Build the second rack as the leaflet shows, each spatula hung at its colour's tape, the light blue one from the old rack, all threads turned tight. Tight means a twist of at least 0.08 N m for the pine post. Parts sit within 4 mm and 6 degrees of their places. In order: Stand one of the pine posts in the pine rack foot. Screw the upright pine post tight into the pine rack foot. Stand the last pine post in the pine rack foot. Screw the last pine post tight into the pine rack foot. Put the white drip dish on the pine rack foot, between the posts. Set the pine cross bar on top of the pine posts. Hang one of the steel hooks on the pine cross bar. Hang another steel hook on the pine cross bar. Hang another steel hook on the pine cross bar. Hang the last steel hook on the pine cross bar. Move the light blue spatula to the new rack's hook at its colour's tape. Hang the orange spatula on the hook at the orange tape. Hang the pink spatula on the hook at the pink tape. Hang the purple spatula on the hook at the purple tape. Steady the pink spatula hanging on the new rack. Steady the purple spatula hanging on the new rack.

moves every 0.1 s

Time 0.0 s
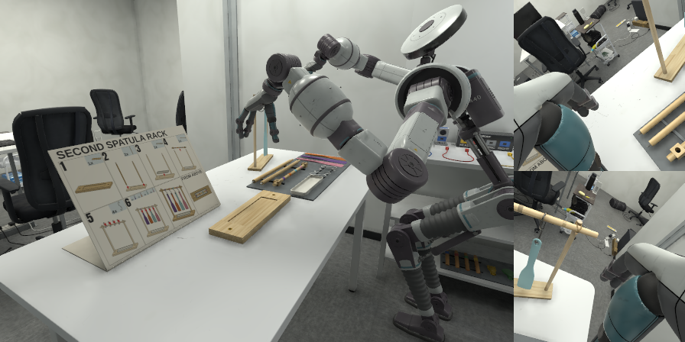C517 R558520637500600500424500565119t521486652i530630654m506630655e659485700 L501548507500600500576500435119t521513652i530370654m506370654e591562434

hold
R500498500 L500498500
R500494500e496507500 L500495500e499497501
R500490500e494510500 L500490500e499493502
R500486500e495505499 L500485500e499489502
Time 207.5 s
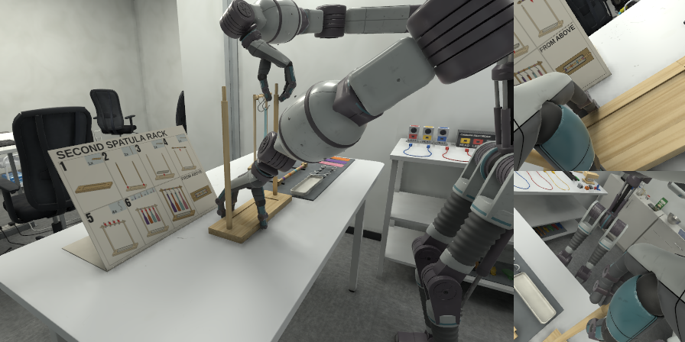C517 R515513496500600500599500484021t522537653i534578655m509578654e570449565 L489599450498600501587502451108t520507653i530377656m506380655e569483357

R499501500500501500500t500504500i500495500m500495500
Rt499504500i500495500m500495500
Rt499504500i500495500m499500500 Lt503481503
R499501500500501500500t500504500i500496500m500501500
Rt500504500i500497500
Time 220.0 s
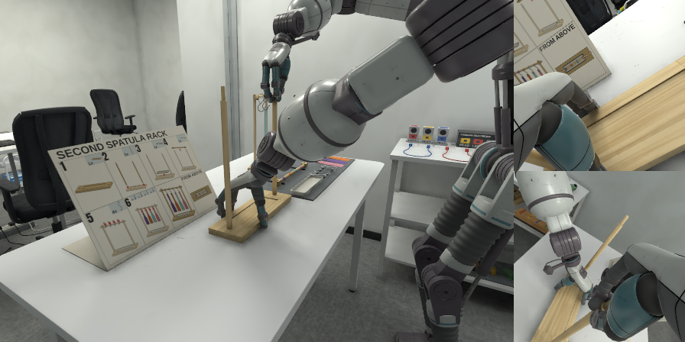C517 R515513495500600499443500418002t521549652i533566652m510576655e593420602 L489599450499600500587501451108t521507653i530377656m506380655e569483358

Rt504512496e501485495
R498500501500501500500t504512496
hold
Rt502508498m500490496
Rt501502499i500501500m500498499
R499501500t500499500m500501500
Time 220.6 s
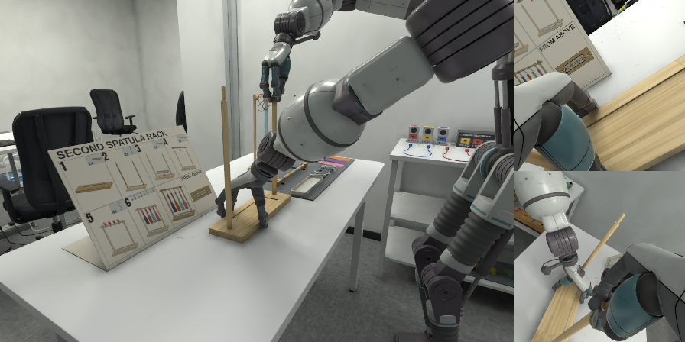C517 R515513496500600499442499419003t521548652i533566652m508577656e593416601 L489599450499600500587501451108t522507654i530377656m506380654e569483358

R499501500501500500500
R499501499501496500500t500499500i500502500m500500499
R499501499500487500500t500499500m500501500
R498501500499477500500t500496500i500505501m500503500
R497501501499470500500t500490500i501512502m500507500e492551506 L501506500
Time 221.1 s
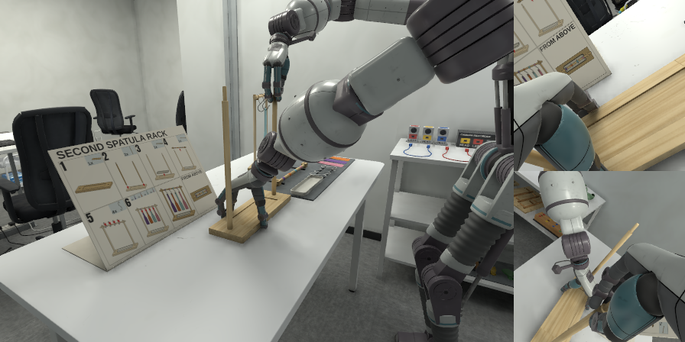C517 R515513496499600500463500407011t521544652i533570652m508580656e592427604 L489599450499600500587501451108t522507654i529377655m506380654e569483358

R498501501500466500500t500487500i501517502m500506499 Lt499482503
R498500499500462499500t501491500i501515501m501503499e484540485
R498501498500458499500t501496501i500505501m501499500 L501505499
R498501498500456500500i500499501m500498500e476524465
R498501498500456500500
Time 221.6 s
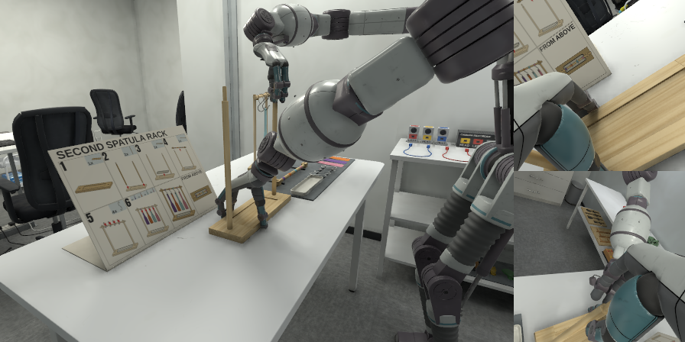C517 R515513496499600499536500407030t522533653i534584655m509583655e584447596 L489599450499600500587501451108t522507654i529377655m505380654e569483358

R498500498501460499500i500498500e478508459
R499501498501468499500
R499500498501480499500
hold
R499500500501498500500
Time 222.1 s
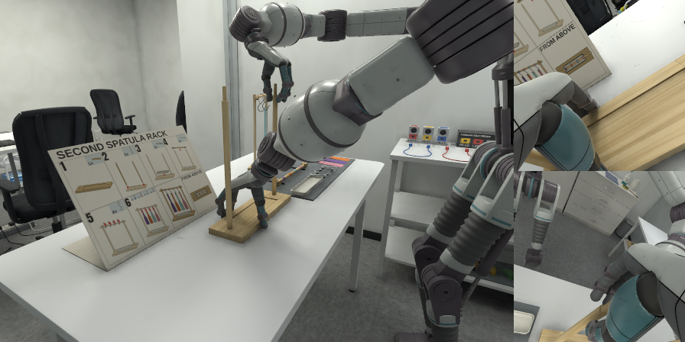C517 R514513495500600499569499428029t522533654i534583655m509583655e576450582 L489599450499600500587501451108t521507654i529377655m506380654e569483358

R499500501
Rt500501500i500499500m500499500
Rt500505500i500495500m500495500
Rt500506500i500495500m500495500 Lt499482502
Rt500505500i500494500m500494500
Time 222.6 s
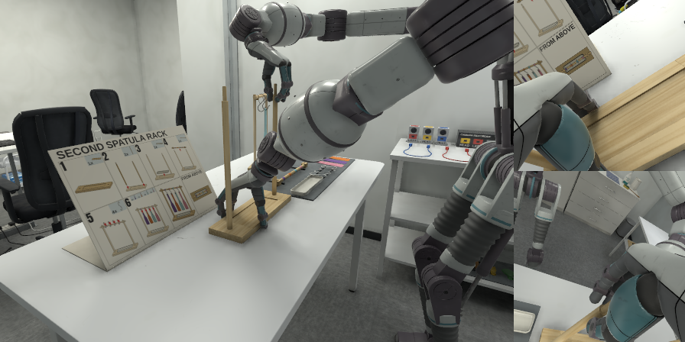C517 R514513495500600500570500428020t522538654i534578655m509578655e576450582 L489599450499600500587501451108t521506654i529377655m505380654e569483358

Rt500505500i500494500m500494500
Rt500505500i500494500m500494500
Rt500505500i500494500m500494500
Rt500505500i500494500m500499500
Rt499500500i500494500m500500499
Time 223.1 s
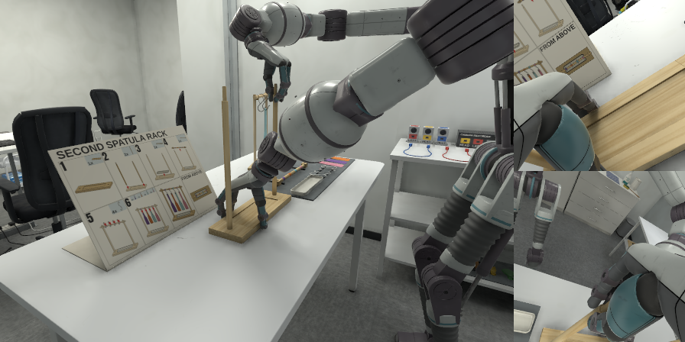C517 R514513495500600500570500428007t522543654i534569655m509573656e576450582 L489599450498600501587502451107t521506653i529377656m505380654e569483357

Rt500503499i500498499m500497498
Rt501513496i499495498m500491497 L500506500
Rt502520493i498493496m499488495
L501505499
Ri498494498
hold
Rt501517494
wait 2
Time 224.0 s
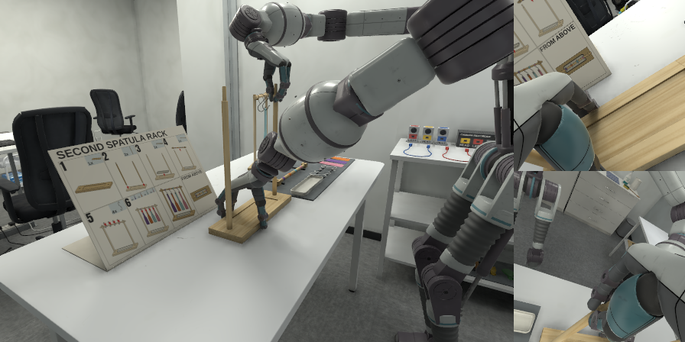C517 R514513496500600500570500428003t522546653i533566654m508572655e576450582 L489599450498600501587502451107t521506653i529377656m506380654e569483357

hold
hold
R499500501
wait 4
R499500500500501500500
R499500500500502500500
R500500500500507500500
R500500500500512500500e506495512
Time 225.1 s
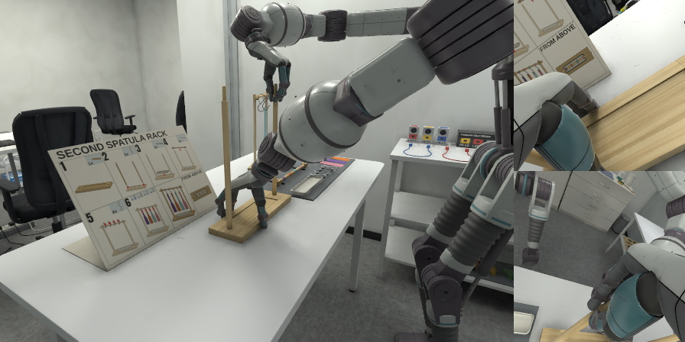C517 R515513496500600500564500423002t521546653i533566654m508572655e577450583 L489599450498600501587502451107t521506653i529377656m506380654e569483357

R500500501500518500500t501519493i499494497m500488495
R499500501500522500500t502521492i499493497m500487494
R500501501500524500500t504524491i498493497m499485493e512495524
R500500500500524500500t505525490m499484492
R500500500499524500500
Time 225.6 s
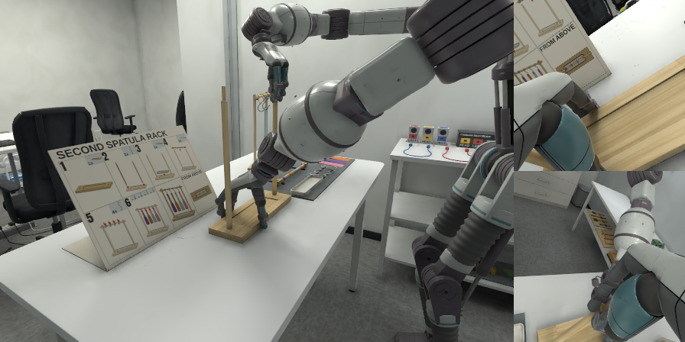C517 R515513496500600500528500404001t517547652i533563653m509573655e582447594 L489599450499600501587502451107t521506653i530377656m506380654e569483358

R499500500499525500500t507524491m499483492e514489521
R499500501500525500500
R500500500500524500500t510524491i499496498m499481491
R500501500500524500500e511479514
R500500500500524500500
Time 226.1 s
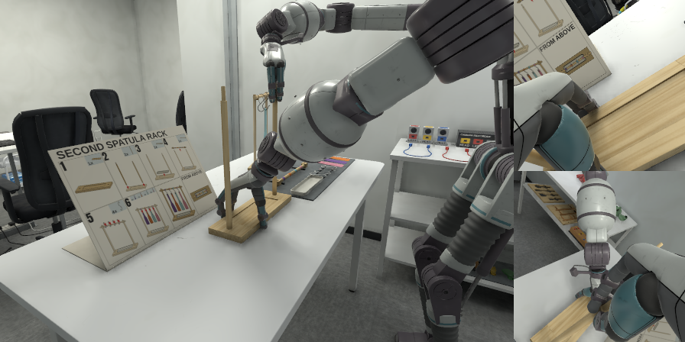C517 R515513496500600500483500401000t515548652i532561652m511575656e589439603 L489599450499600500587501451107t521506653i530377656m506380654e569483358

R500500500500524500500t513524491i499498499m497482492
R500500500500524500500e509465502
R499500500500521500500m497478490
R499499500500516501500t513521492
R499501500500509500500
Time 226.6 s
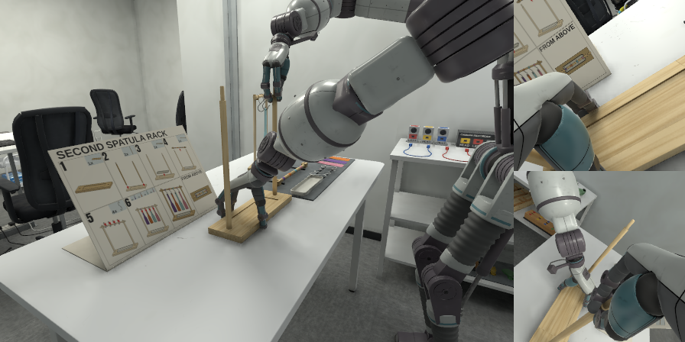C517 R515513496499600500450499414000t519550652i532561652m507575656e593423604 L489599450499600500587501451107t520506653i530376655m506380654e569483358

hold
hold
hold
Rt506515495m501483493 Lt502483503m500509501
Rt502505499i500499500m501494498 L501504499
Rt499500500i500501500m499500500
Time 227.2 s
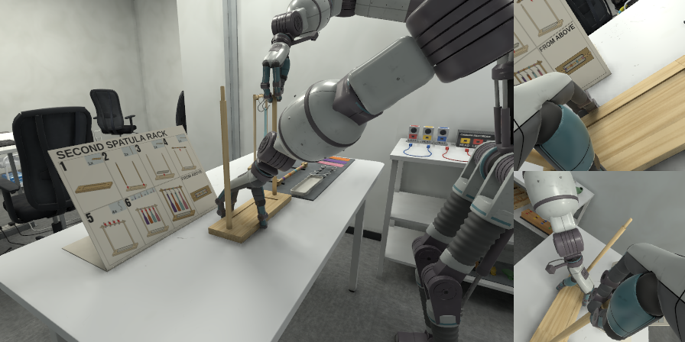C517 R515513496500600500449499414000t521550652i532561652m508575656e593422603 L489599450499600500587501451108t521506654i530376655m506380655e569483358

Rt500500499m499500500 L500505500
Rt500500499i500502500m500500499
Rt501499499i500502500m500500499
Rt501498500i500504500m500502499
Rt501493501i501513502m501505499 Lt499483502m500508501
